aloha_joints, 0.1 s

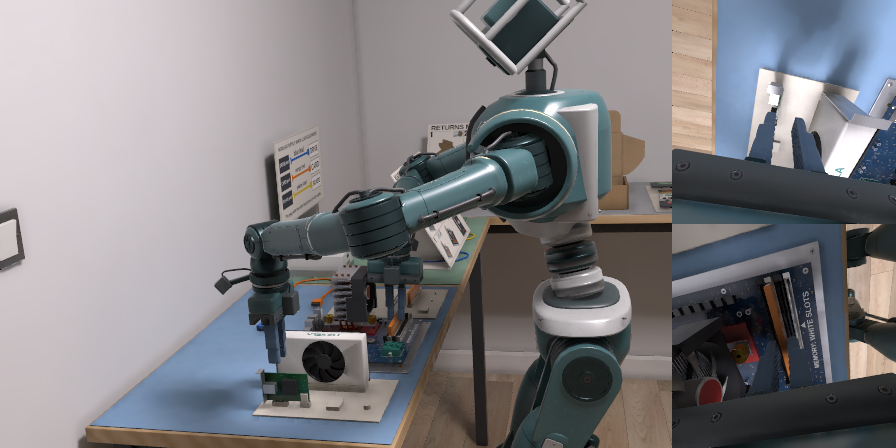R joints 67 27 -96 116 -118 85 3, 330 -49 52, 4 1 -100, -100 1 -4, 11. L joints 80 55 -94 95 -97 78 -140, 475 292 97, 0 -1 -100, -2 -100 1, 20. Torso joints 457. Base. Camera -23 1584 638, 27 -94 -22, -96 -26 -8
[1.389, 0.958, -1.643, 1.659, -1.693, 1.353, -2.442, 0.18, 1.176, 0.464, -1.674, 2.030, -2.056, 1.478, 0.045, 0.10, 0.457, 0.000, 0.000, 0.000]

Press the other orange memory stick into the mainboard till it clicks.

[1.388, 0.958, -1.643, 1.659, -1.693, 1.353, -2.442, 0.18, 1.180, 0.464, -1.671, 2.034, -2.050, 1.482, 0.046, 0.19, 0.457, 0.000, 0.000, 0.000]
